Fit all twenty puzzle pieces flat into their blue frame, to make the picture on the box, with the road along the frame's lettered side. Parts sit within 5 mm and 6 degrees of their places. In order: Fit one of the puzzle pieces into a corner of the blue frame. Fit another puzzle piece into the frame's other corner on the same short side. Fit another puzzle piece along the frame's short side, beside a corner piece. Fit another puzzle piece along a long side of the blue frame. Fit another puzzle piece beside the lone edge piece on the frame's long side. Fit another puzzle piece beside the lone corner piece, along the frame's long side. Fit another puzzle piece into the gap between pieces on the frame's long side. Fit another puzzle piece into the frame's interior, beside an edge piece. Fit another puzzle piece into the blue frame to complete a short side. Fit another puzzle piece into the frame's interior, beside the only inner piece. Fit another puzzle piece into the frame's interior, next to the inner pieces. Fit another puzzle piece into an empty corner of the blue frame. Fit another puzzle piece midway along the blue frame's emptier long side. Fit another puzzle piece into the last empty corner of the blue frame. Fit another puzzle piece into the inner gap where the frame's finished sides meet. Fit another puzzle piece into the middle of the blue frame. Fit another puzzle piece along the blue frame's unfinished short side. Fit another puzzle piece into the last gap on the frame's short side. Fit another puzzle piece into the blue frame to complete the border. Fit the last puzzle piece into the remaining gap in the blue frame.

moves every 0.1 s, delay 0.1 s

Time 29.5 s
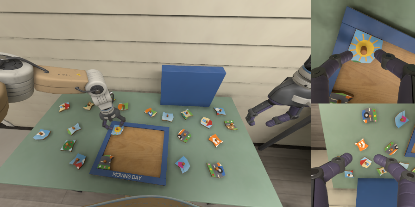C548 R579575299500600500400500508034t500475646i500525646e616492260 L446643336500600500594500533034t500526646i500476647e413542307 E505548

L459490485500474500500
L449496481500468500500
L445498479500466500500
L445499479500466500500
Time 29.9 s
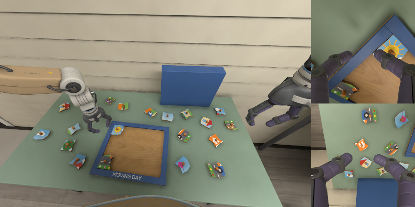C548 R579575299500600500400500508034t500475646i500525646e616492260 L429639330500600501576500565034t500526646i500475647e397539302 E505548

L446499479500465500500e461499471
L446499480499465500500
L447499480499465500500
L446499480500466500500
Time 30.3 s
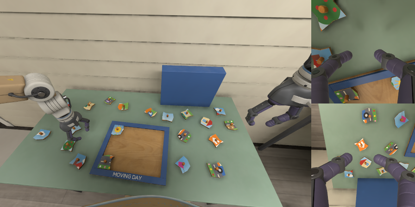C548 R579575299500600500400500508034t500475646i500525646e617492261 L406639323500600500535500594034t500526646i500475647e380539289 E505548

L449498480500468500500
L459498484500474500500
L473499489500482501500
L487499495500491501500
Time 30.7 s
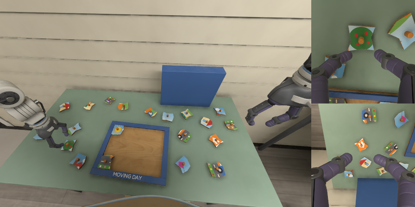C548 R579575299500600500400500508034t500475646i500525646e617492261 L387639316501600501493499600034t500526646i500475647e369540275 E505548

L496498498
hold
hold
hold
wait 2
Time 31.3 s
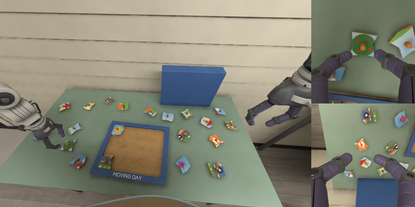C548 R579575299500600500400500508034t500475646i500525646e617492261 L385639315500600500489500599034t500526646i500475647e368540273 E505548

L502498499
hold
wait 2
L503510499t500495500i500505500
L504521500
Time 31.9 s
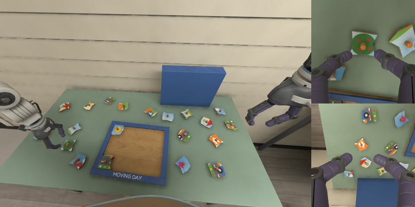C548 R579575299500600500400500508034t500475646i500525646e617492261 L385639315500600500489500599034t500526646i500475647e368540273 E505548

L504525500t500495500i500505500
L503521500500500500500t500495500i500505500
L502514499t500495500i500505500
L501506499t500495500i500505500
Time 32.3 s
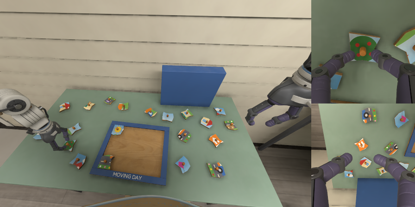C548 R579575299500600500400500508034t500475646i500525646e617492261 L387648315500600500489500599023t500520646i500480647e370544277 E505548

Lt500495500i500505500
Lt500495500i500505500
Lt500495500i500505500
Lt500495500i500506500
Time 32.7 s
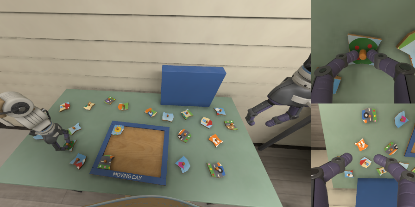C548 R579575299500600500400500508034t500475646i500525646e617492261 L387650315500600500489500599011t500513646i500486647e371545277 E505548

Lt500498499i500505498
Lt500496497i500508496
hold
Lt500493498i500508497
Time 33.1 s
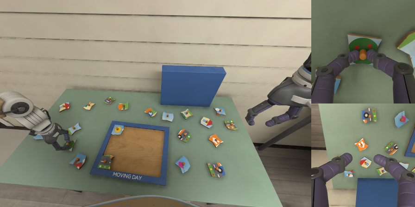C548 R579575299500600500400500508034t500475646i500525646e617492261 L387650315500600500489500599008t500512646i500488647e371545277 E505548

hold
hold
L501493499
L502486499
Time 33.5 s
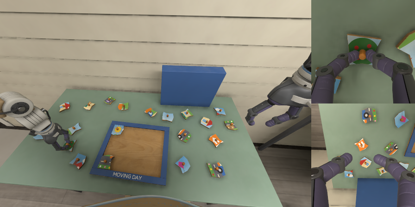C548 R579575299500600500400500508034t500475646i500525646e617492261 L387650315500600500489500599007t500511646i500487647e371545277 E505548

L508479500
L518475501500500499500e502488505
L536477504500501499500
L552482505500502500500
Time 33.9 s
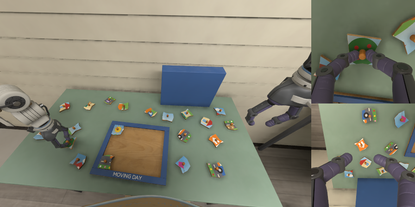C548 R579576299500600500400500508034t500475646i500525646e617492261 L392642316501600500489500599007t500511646i500487647e370542276 E505548

L560489506
L563494507499502500500
L563498506499502500500
L565499506500502500500e544504537
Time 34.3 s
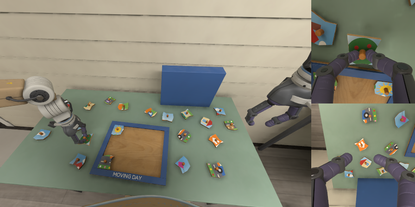C548 R579576299500600500400500508034t500475646i500525646e616492261 L416639319500600500492500600007t500511646i500487647e379541288 E505548

L563499506500502499500e547502534
L557499505500502499500
L544502504
L527505502
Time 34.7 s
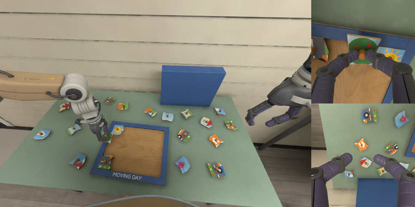C548 R579576299500600500400500508034t500475646i500525646e616492261 L441639321500600500494500600007t500511646i500487647e397542301 E505548

L512504500
hold
L500499499
hold
hold
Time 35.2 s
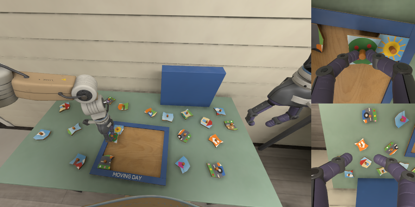C548 R579576299500600500400500508034t500475646i500525646e616492261 L445641322500600500494500600007t500511646i500487647e403544304 E505548

hold
L499499499
L498499499
hold
hold
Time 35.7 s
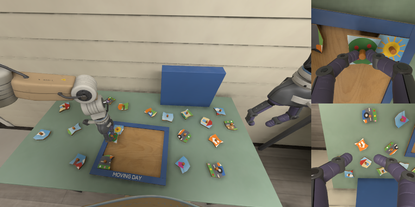C548 R579576299500600500400500508034t500475646i500525646e616492261 L445641322500600500494500600007t500511646i500487647e402544304 E505548

hold
L500500499
L500502499
L500504499500501500500
L500504499
L500505499
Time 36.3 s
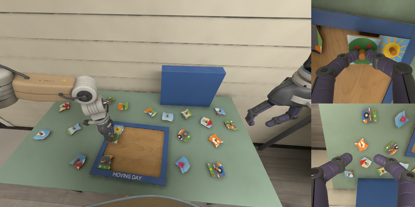C548 R579576299500600500400500508034t500475646i500525646e616492261 L445642322501600500495500600007t500511646i500487647e403545304 E505548

L500505499501500501500
L500505499
L500504499
L499504499
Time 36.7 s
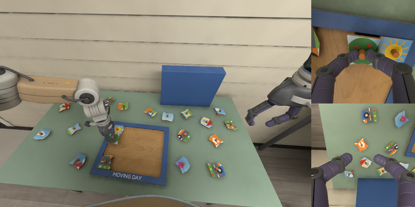C548 R579576299500600500400500508034t500475646i500525646e616492261 L445645322500600500495500600007t500511646i500487647e404546304 E505548

L499505499
L499505500
L499504500
L499502500
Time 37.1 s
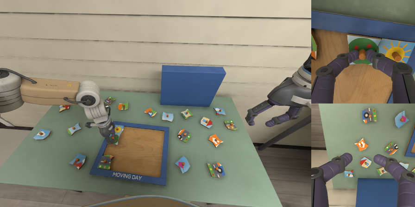C548 R579576299500600500400500508034t500475646i500525646e616492261 L445647322500600500495500600007t500511646i500487647e404548304 E505548

L499501499
hold
hold
hold
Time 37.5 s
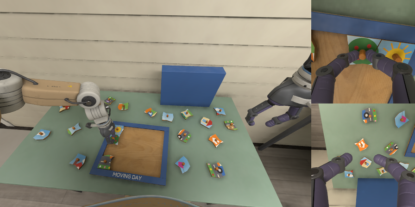C548 R579576299500600500400500508034t500475646i500525646e616492261 L445648322500600501495499600008t500512647i500487647e404548304 E505548

Lt500497499i500505499
Lt500499500i500501500
Lt500502500i500498500
L500499499t500504500i500496500
Lt500511499i500490499
Lt500513499i500488499
Li500492499
Lt500504500i500496500
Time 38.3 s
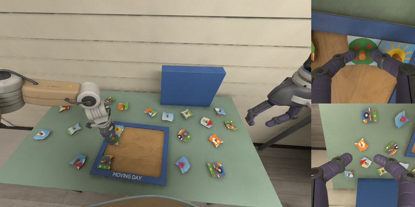C548 R579576299500600500400500508034t500475646i500525646e616492261 L445648322500600500495499600026t500522646i500479647e404548304 E505548

hold
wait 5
L499494499
L499488499
L496481497
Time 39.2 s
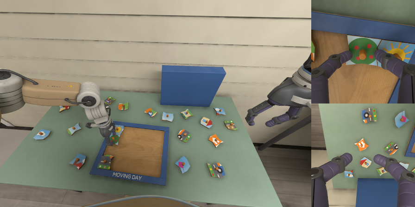C548 R579576299500600500400500508034t500475646i500525646e616492261 L445648322500600501495499600034t500526646i500475647e404548304 E505548

L490476493499500499500
L478479484
L462488474
L452496467
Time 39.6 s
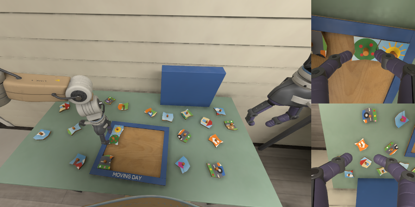C548 R579576299500600500400500508034t500475646i500525646e616492261 L440640319501600500495500600034t500526646i500475647e397543301 E505548

L448499464
L446499463499501500500
L447499464e459495455
L458499470
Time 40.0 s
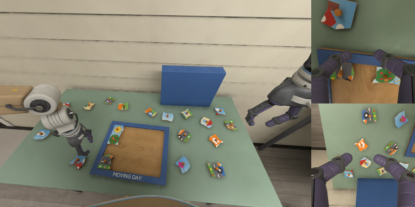C548 R579576299500600500400500508034t500475646i500525646e617492261 L420639306501600500496500600034t500526646i500475647e377542286 E505548

L471499478500500501500
L484499488
hold
hold
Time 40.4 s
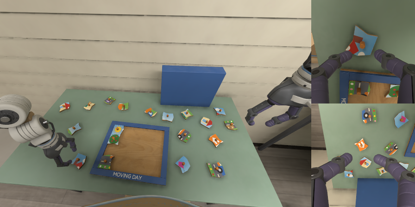C548 R579576299500600500400500508034t500475646i500525646e617492261 L407639297500600500496500600034t500526646i500475647e368541273 E505548

hold
hold
hold
hold
hold
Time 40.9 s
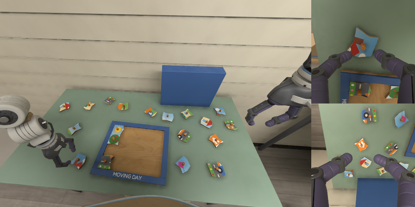C548 R579576299500600500400500508034t500475646i500525646e617492261 L406639297500600500496500600034t500526646i500475647e367541273 E505548

hold
L503510499t500495500i500505500
L505520499
L505525499t500495500i500505500
L503522499t500495500i500505500
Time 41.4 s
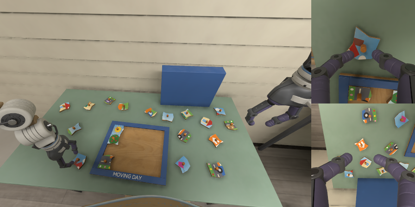C548 R579576299500600500400500508034t500475646i500525646e617492261 L407645297500600499496501600026t500521646i500479647e369543275 E505548

L501514499t500495500i500505500
L500507499t500495500i500505500
Lt500495500i500505500
L501499499t500495500i500505500
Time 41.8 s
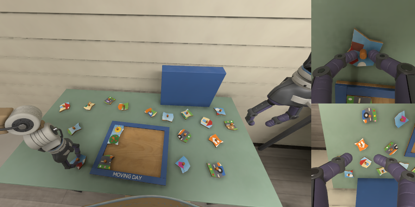C548 R579576299500600500400500508034t500475646i500525646e617492261 L408650296500600500496500600015t500516646i500484647e370546277 E505548

Lt500495500i500505500
Lt500497500i500505500
Lt500497499i500505498
Lt500496498i500507497
hold
